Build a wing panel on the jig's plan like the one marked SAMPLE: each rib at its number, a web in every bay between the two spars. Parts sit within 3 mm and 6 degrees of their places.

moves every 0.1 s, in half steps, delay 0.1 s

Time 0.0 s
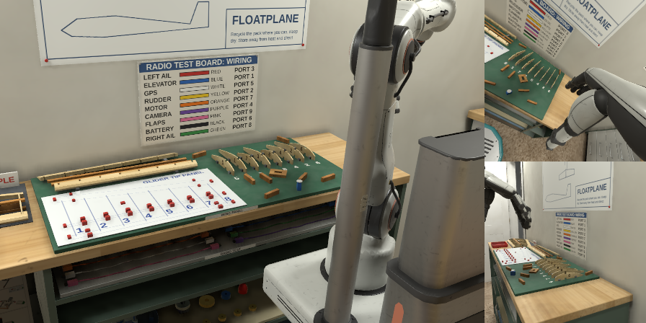C523 R600588593500600500452500588136t521485675i530648677m506649678r482650673l460647646e568535478

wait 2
Ri501500500m501500500r500485502l500497502
Ri503500500m502500500r501441491l502469509
Rm503500500r502416458l509424494
Ri503501500r503429424l511414454
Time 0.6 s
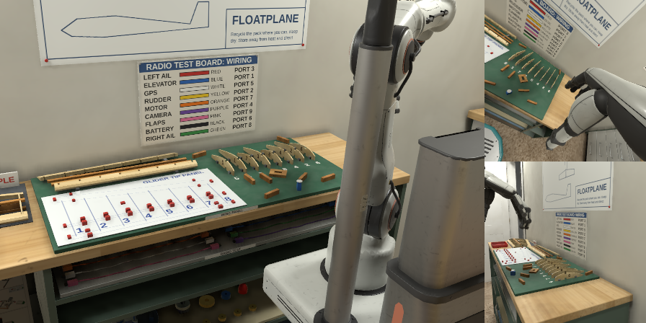C523 R600588593500600500452500588136t521485675i533648677m508649678r484573647l466589650e568535478

Rr501467434l506445432
Rr501494465l502484452
Rl499502479
Ri500499500r501501497l501501494
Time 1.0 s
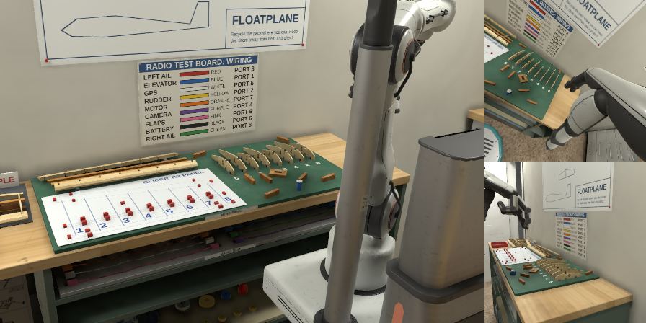C523 R600588593500600500452500588136t521484675i534648677m509649678r485556595l469554589e568535478

R487502506t500506502i500494501m500494500l501501495
R467506516t500511502i500489501m500488500
R443510522t500511501i500493499m500488500
R427514527t500511500m500488500
